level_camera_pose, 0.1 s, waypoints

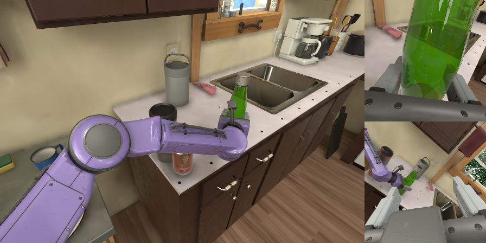R 450 84 233, -70 9 70, 43 -73 52, 94. L 197 388 563, 31 17 93, 95 0 -32, 68. Camera 1423, 0 60 80, 100 0 0
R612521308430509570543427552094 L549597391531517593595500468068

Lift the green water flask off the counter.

L549596391531517593595500468058
